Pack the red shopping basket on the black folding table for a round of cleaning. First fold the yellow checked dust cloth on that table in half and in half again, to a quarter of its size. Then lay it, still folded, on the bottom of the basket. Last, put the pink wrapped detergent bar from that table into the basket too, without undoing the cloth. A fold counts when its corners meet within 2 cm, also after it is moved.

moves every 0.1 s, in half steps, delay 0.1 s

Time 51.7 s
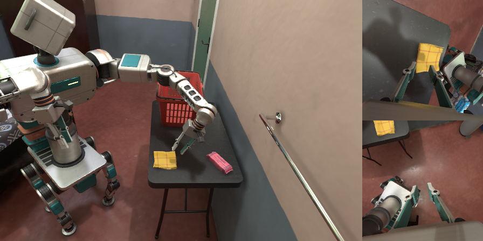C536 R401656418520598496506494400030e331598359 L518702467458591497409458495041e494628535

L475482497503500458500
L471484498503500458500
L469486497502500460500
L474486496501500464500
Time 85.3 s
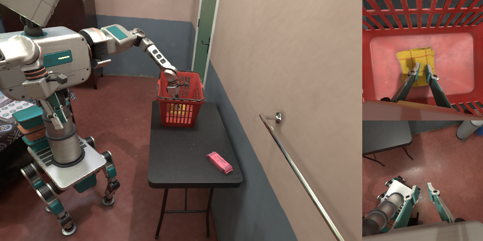C536 R401631418520598496506494400030e326575364 L516714589526596493474500403019e438611638

hold
L500502500
L500504500
L500506500
L500506500
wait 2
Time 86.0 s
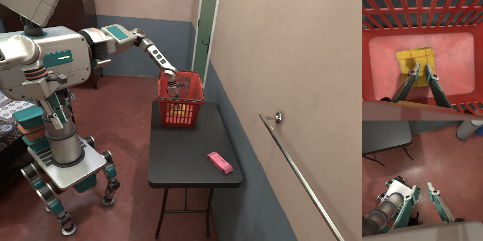C536 R401631418520598496506494400030e326575364 L516714589526596493474500403019e439611637

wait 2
L503502499
L503504499
L503506499
L502506501
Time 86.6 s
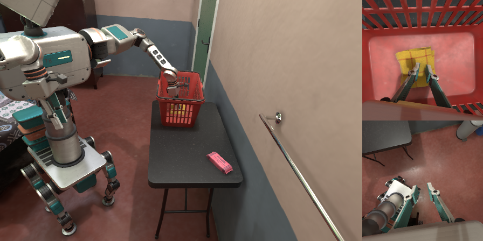C536 R401631418520598496506494400030e326575364 L516715588526596493474500403019e439611637

hold
hold
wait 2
L500502500
L500504500
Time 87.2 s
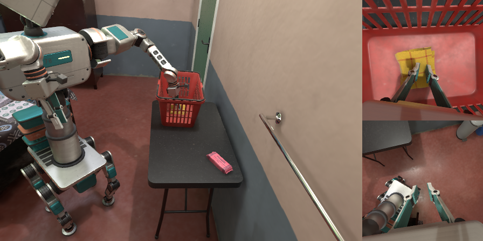C536 R401631418520598496506494400030e326575364 L517716588526596493474500403019e440611637

L501506498
L503506499
hold
hold
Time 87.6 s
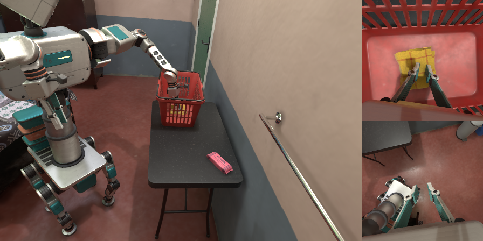C536 R401631418520598496506494400030e326575364 L517716588526596493474500403019e440611637

hold
L500502500
L500504500
hold
L500506500
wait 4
L504506500
L509504499
L513504499
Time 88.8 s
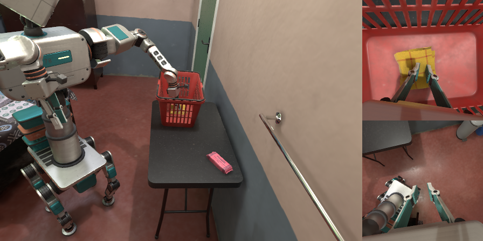C536 R401631418520598496506494400030e326575364 L517717588526596493474500403019e441611636

L517504500
L516504502
L518502503
L515502501
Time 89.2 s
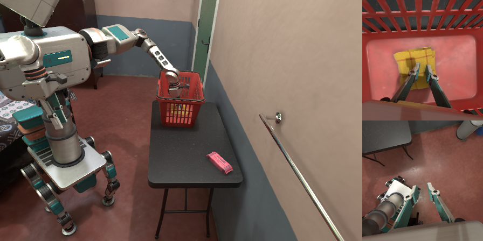C536 R401631418520598496506494400030e326575364 L520717588526596493474500403019e442611635

hold
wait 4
L502504501
L506504502
L513504500
